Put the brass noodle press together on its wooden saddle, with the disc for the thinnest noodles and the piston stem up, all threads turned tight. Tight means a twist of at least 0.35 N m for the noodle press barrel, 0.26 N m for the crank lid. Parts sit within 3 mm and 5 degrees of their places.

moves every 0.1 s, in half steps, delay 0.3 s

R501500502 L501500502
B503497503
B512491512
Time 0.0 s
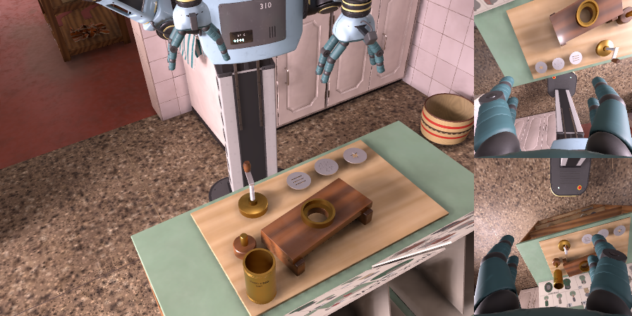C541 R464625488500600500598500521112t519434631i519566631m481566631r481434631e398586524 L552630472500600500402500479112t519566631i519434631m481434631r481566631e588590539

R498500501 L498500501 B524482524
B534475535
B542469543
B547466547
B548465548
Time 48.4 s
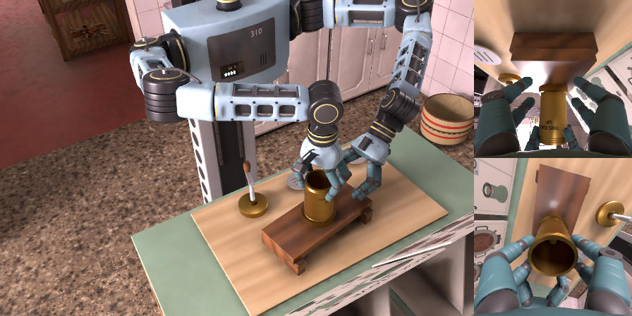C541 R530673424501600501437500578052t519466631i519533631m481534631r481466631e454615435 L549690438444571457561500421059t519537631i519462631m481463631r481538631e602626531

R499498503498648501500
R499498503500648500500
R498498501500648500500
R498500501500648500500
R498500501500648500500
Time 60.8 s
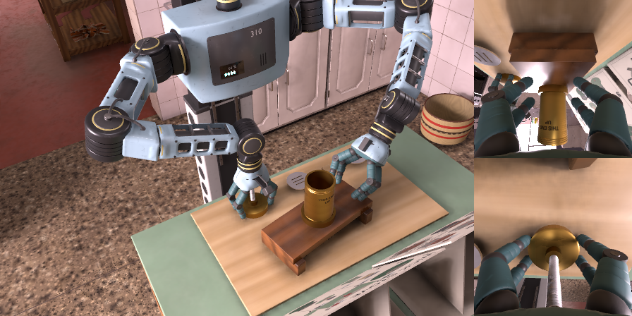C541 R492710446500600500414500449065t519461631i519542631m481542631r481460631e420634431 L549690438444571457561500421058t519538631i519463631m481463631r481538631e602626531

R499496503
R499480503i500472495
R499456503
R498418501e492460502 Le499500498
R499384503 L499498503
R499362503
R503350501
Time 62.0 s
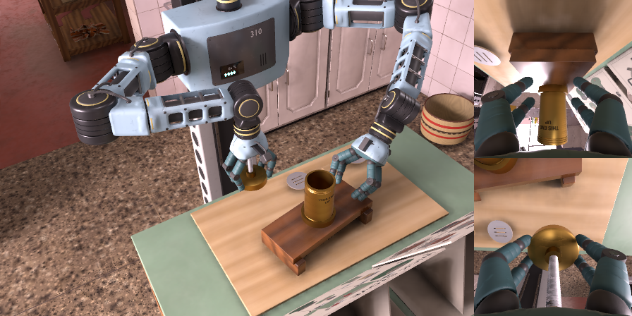C541 R493678445501600499414500449062t519462631i519540631m481540631r481461631e418620432 L549690438444571457561500421058t519538631i519463631m481463631r481538631e602626531

R641454423
R643478422
R632494427
R598508445497500499500
R562520467
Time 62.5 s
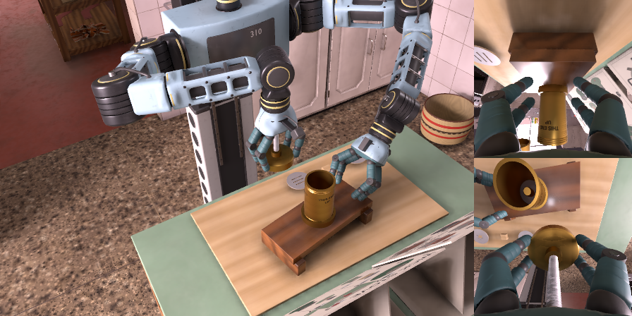C541 R514660433500600501414500449062t519462631i519540631m481540631r481461631e441613432 L550690438444571457561500421058t519538631i519463631m481463631r481538631e602626531

R530518484
R510512493
hold
hold
hold
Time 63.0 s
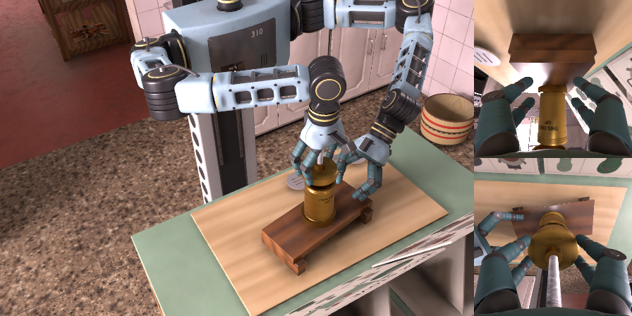C541 R531662424499600500414500449062t519462631i519540631m481540631r481461631e455614435 L550690438444571457561500421058t519538631i519463631m481463631r481538631e602626531

hold
R496506502
R496514502
R496518502
R496518502
R496516502
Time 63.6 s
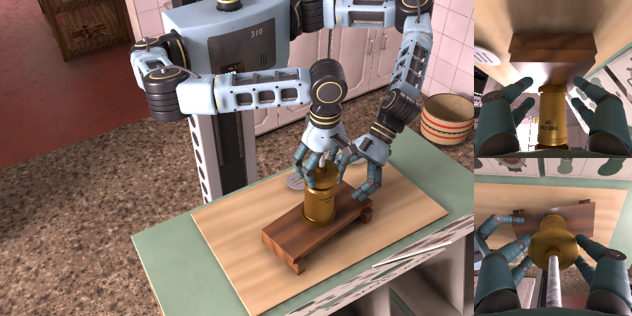C541 R531663424500600500414500449062t519462631i519540631m481540631r481461631e455615435 L550690438444571457561500421058t519538631i519463631m481463631r481538631e602626531

R496514502
R496510502
hold
hold
hold
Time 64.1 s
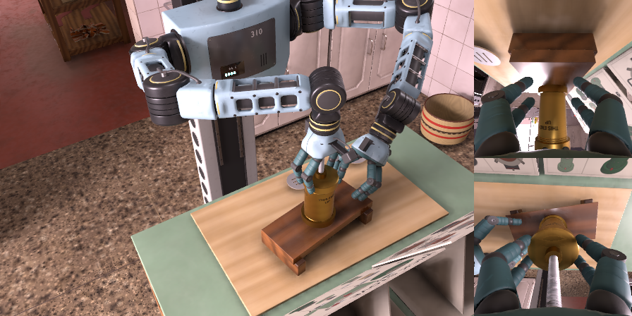C541 R531667424500600500414500449062t519462631i519540631m481540631r481461631e455617434 L550690438444571457561500421058t519538631i519463631m481463631r481538631e602626531

R498500501500546500500
R498500501500590500500
R498500501500626500500
R496500502500638500500
R496500502500642500500e502486504
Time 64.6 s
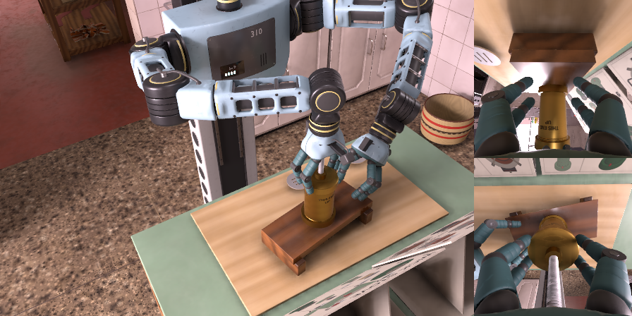C541 R531667424500600500405500468062t519462631i519540631m481540631r481461631e455617434 L550690438444571457561500421058t519538631i519463631m481463631r481538631e602626531

R496500502500642500500
R496500502500642500500
R496500502500642500500
R496500502500642500500
R497500504500642500500
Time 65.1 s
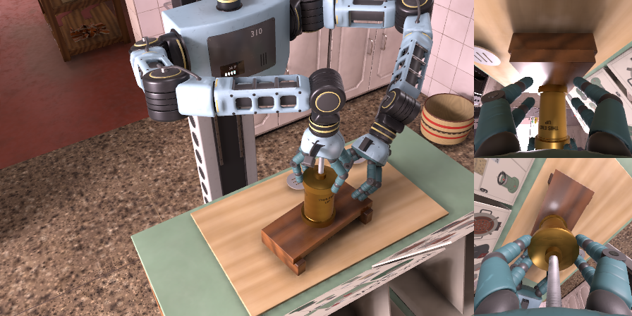C541 R531667423500600500421500562062t519462631i519540631m481540631r481461631e454614435 L550690438444571457561500421058t519538631i519463631m481463631r481538631e602626531

R497500504500642500500
R499500503500642500500
R499500503500644500500
R499500503500644500500e506484508
R499500503500644500500
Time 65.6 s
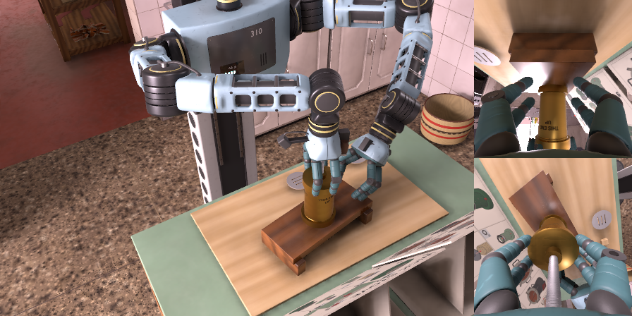C541 R530667424500600500510500599062t519462631i519540631m481540631r481461631e455612436 L550690438444571457561500421058t519538631i519463631m481463631r481538631e602626531

R499500503500642500500
R499500503500642500500
R499500503500634500500e509472514
R498500501500598500500
hold
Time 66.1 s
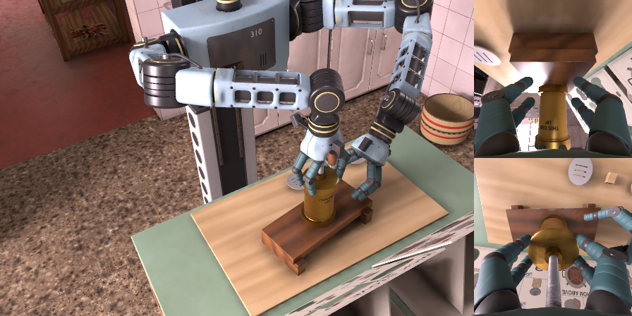C541 R530668424500600500590500543062t519462631i519540631m481540631r481461631e455608437 L549690438444571457561500421058t519538631i519463631m481463631r481538631e602626531

R498500501500522500500
Ri501472495m501473496r501527495
Ri501472495m501473496r501527495
Ri501472495m501473496r501527495
Ri501472495m501473496r501527495
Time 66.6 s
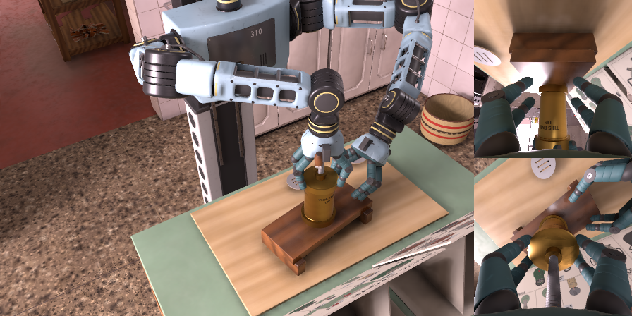C541 R530668424500600501600500501062t519462631i519540631m481540631r481461631e455605438 L550690438444571457561500421058t519538631i519463631m481463631r481538631e602626531

R498502501t500509499i501485499m501486499r501514499
Rt500501500i500499500m500500499r500501500
R498500501500498500500t500498500i500502500m500502500r500498500
R498496501t500496500i500504500m500504500r500496500
R498476501500496500500t500496500i500504500m500504500r500496500
R498446501500494500500m500503500
R499412503500490500500i500501500m500501500
R499382503500484500500t500498500
R497368504500468500500
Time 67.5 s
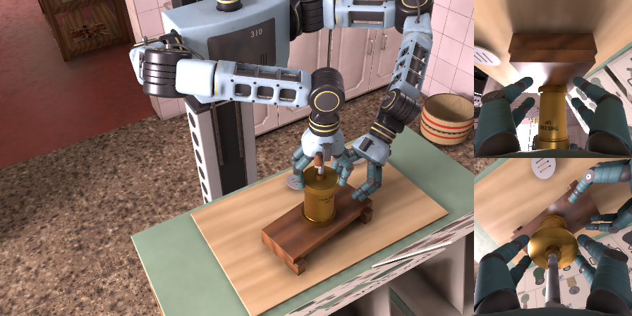C541 R531664424500600501600500503072t519457631i519545631m481545631r481456631e455604439 L550690438444571457561500421058t519538631i519463631m481463631r481538631e602626531

R496368502500442500500
R497388504500412500500
R496420502500386500500
R496454502500368500500
R496480502498358501500e512504501
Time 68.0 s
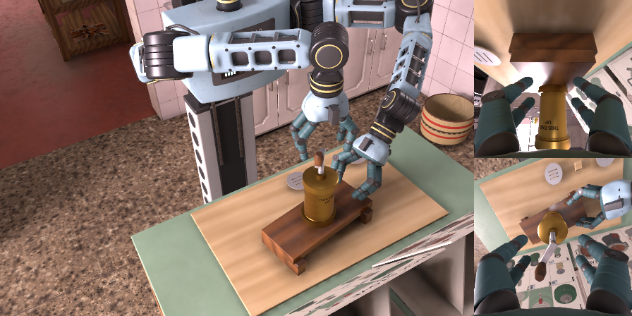C541 R531640424500600500595500532074t519455631i519545631m481545631r481455631e457597443 L550690438444571457561500421058t519538631i519463631m481463631r481538631e602626531

R496492502498356501500e508506498
R496498502500354500500
R496498502500354500500
R496500502500354500500
R498500501500354500500
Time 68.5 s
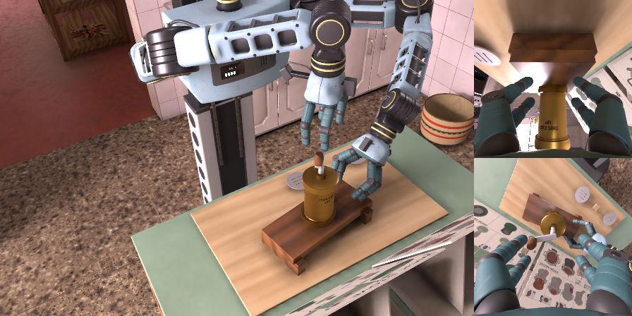C541 R531634424500600500526500597074t519455631i519545631m481545631r481455631e459597444 L550690438444571457561500421058t519538631i519463631m481463631r481538631e602626531

R498500501500354500500
R496498502500354500500
R496500502500354500500
R496500502500354500500
R496500502499354498500
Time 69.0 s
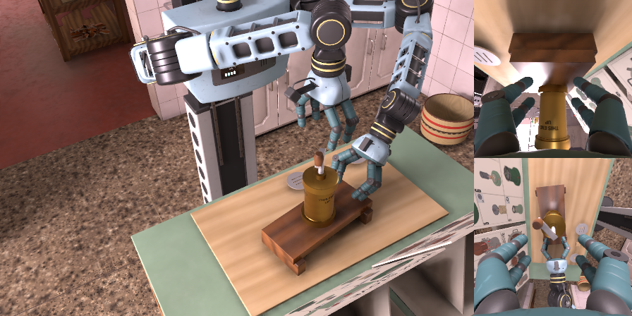C541 R531634424500600500430500571074t519455631i519545631m481545631r481455631e459600442 L550690438444571457561500421058t519538631i519463631m481463631r481538631e602626531

R496500502500354500500
R496498502500354500500
R496498502500354500500
R496500502500354500500e502504499
R496500502500354500500e499494503
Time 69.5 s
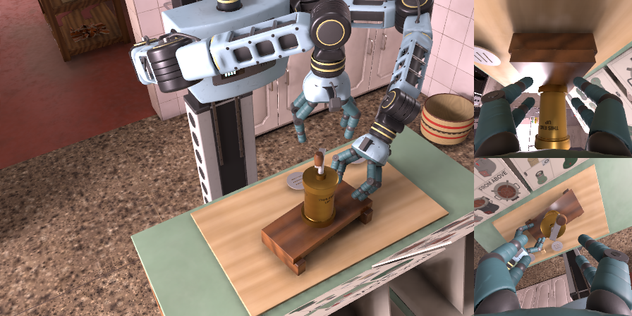C541 R531634424500600500403500475074t519455631i519545631m481545631r481455631e460603441 L550690438444571457561500421058t519538631i519463631m481463631r481538631e602626531

R496498502500354500500
R496498502500354500500
R498498501502354499500
R498500501502354499500e505502502
R498500501500354500500e502494504
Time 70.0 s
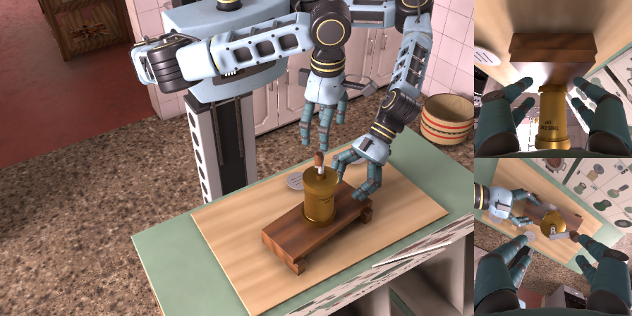C541 R531634424500600500472500404074t519455631i519545631m481545631r481455631e460603441 L550690438444571457561500421058t519538631i519463631m481463631r481538631e602626531

R496504502500354500500
R496512502500354500500
R496536502500366500500
R496570502500390500500
R496600502500420500500
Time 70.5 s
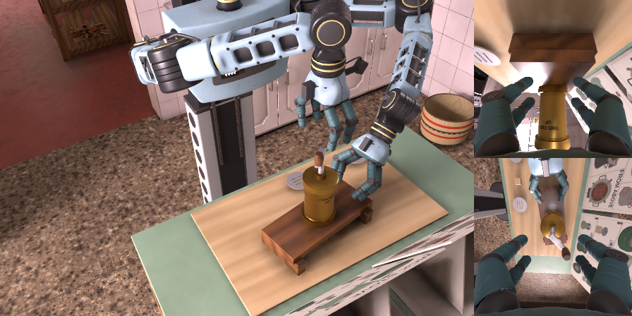C541 R531635424500600500569500427074t519455631i519545631m481545631r481455631e460603441 L550690438444571457561500421058t519538631i519463631m481463631r481538631e602626531

R496620502500448500500
R496620502500470500500
R496608502502482499500
R497586504
R497564504500494500500
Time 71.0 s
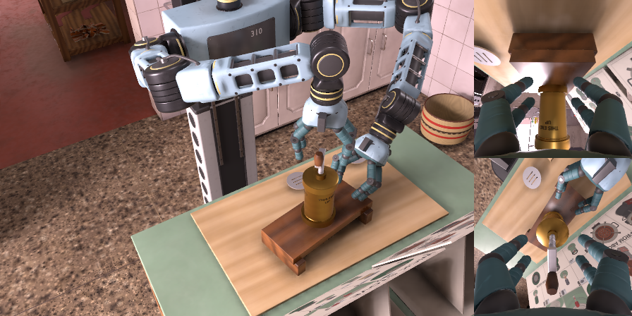C541 R531654424500600500597500476074t519455631i519545631m481545631r481455631e456613436 L550690438444571457561500421058t519538631i519463631m481463631r481538631e602626531

R496540502
R496522502
R496508502
hold
hold
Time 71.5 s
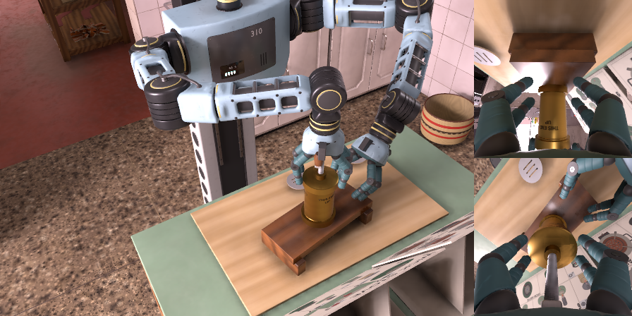C541 R531667424500600500598500481074t519455631i519545631m481545631r481455631e455619434 L550690438444571457561500421058t519538631i519463631m481463631r481538631e602626531

Rt499506500i500495500m500495500r500505500
hold
Rt500506500m500495500
Rt500500501i500495500m500495500r500500499
Rt500503500i500497500m500496500r500503500
Rt500507500i500490500m500490500r500510500
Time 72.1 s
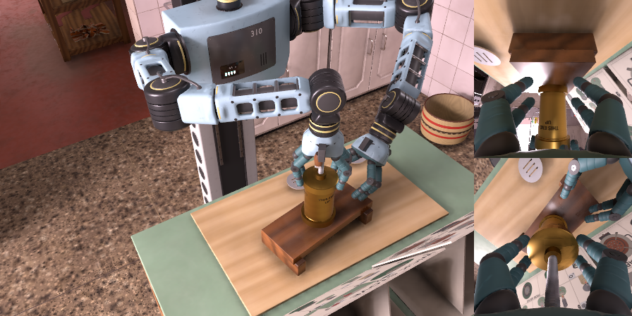C541 R531668424500600500598500481067t519458631i519541631m481541631r481458631e455619434 L550690438444571457561500421058t519538631i519463631m481463631r481538631e602626531

Rt500513499i500484499m500484499r500517499
Rt500513499i500483498m500482498r500519498
R498498501500508500500
R498498501500548500500i500483498r500517498e504494503
R498498501500594500500
R498498501499630498500
R498500501499646498500
R496500502499650498500
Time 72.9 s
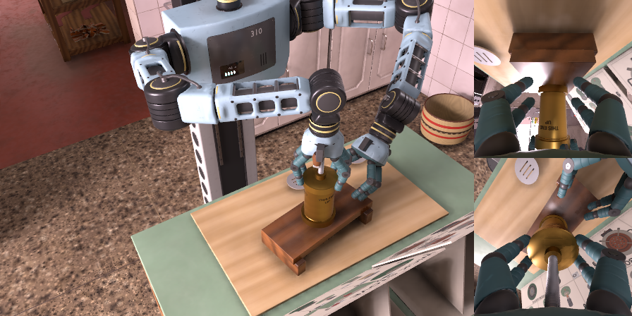C541 R531668424499600500592501460064t519460631i519540631m481540631r481460631e455618434 L550690438444571457561500421058t519538631i519463631m481463631r481538631e602626531

R496498502500652500500e502484504
R496498502500652500500
R496498502499652498500
R496500502499652498500
R496500502499652498500
